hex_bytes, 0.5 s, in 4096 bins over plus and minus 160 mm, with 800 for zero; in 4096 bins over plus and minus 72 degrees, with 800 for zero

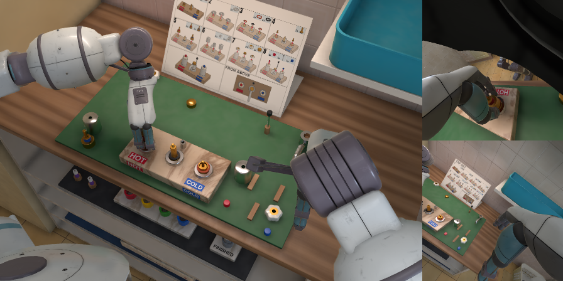R 169 678 404, 0 100 0, 39 0 92, 119, tips 21 -14 152, 30 130 154, 6 130 155. L -188 960 730, 2 100 0, -17 0 99, 26, tips 21 -34 153, 34 -81 154, 8 -80 154. Base. Camera 1043, -1 80 60, 100 1 0

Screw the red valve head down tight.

8008008008008008000008008008008008008008008008008098008018027FE9EEE71800800800800800800800800800800800800
